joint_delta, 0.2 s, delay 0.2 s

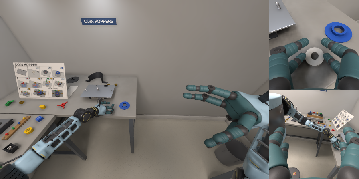R joints 8 30 43 141 132 -93 62, 265 -188 384, 11 99 -12, 98 -9 16, 112, tips 19 -66 131, 19 66 131, -19 66 131, -19 -66 131. L joints 33 38 -47 87 58 -28 79, 629 124 28, 68 -53 -50, -61 -79 0, 23, tips 19 21 130, 19 -18 129, -19 -26 131, -19 28 131. Torso joints 722. Base. Camera 137 -10 574, 77 -8 -63, -11 -99 0

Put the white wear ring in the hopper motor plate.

R500500501500501500500500 L530478546500397430612499t500500500i500500500m500508498r500491498
